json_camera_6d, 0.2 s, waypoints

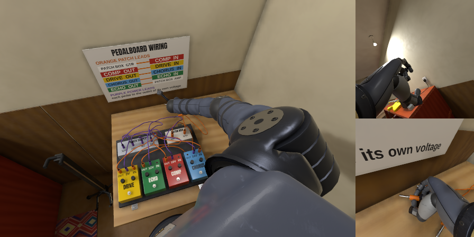R -44 -73 1015, -37 34 87, 58 -64 50, 3, tips 18 33 106, 18 58 108, 6 43 72, -10 40 64, -21 39 58. L -537 156 274, -62 -16 77, 36 81 47, 33, tips 15 -13 110, 15 -80 110, 7 -43 74, -10 -40 66, -21 -39 60. Base. Head -46 52. Camera 750, 0 -62 -79
{"right": {"position": [-0.044, -0.073, 1.015], "rotation": [-0.726, -0.687, -0.037, 0.582, -0.642, 0.500], "gripper": 0.003, "thumb": [0.018, 0.033, 0.106], "index": [0.018, 0.058, 0.108], "middle": [0.006, 0.043, 0.072], "ring": [-0.010, 0.040, 0.064], "little": [-0.021, 0.039, 0.058]}, "left": {"position": [-0.537, 0.156, 0.274], "rotation": [0.695, -0.566, 0.444, 0.361, 0.808, 0.466], "gripper": 0.033, "thumb": [0.015, -0.013, 0.110], "index": [0.015, -0.080, 0.110], "middle": [0.007, -0.043, 0.074], "ring": [-0.010, -0.040, 0.066], "little": [-0.021, -0.039, 0.060]}, "base": [0.000, 0.000, 0.000], "head": [-0.804, 0.906]}

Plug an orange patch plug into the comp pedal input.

{"right": {"position": [-0.044, -0.073, 1.015], "rotation": [-0.726, -0.687, -0.038, 0.582, -0.642, 0.500], "gripper": 0.000, "thumb": [0.018, 0.036, 0.104], "index": [0.019, 0.054, 0.105], "middle": [0.006, 0.043, 0.070], "ring": [-0.010, 0.040, 0.061], "little": [-0.020, 0.040, 0.056]}, "left": {"position": [-0.537, 0.156, 0.274], "rotation": [0.695, -0.566, 0.444, 0.361, 0.808, 0.466], "gripper": 0.034, "thumb": [0.015, -0.013, 0.110], "index": [0.015, -0.081, 0.110], "middle": [0.007, -0.043, 0.074], "ring": [-0.010, -0.040, 0.066], "little": [-0.021, -0.039, 0.060]}, "base": [0.000, 0.000, 0.000], "head": [-0.805, 0.906]}
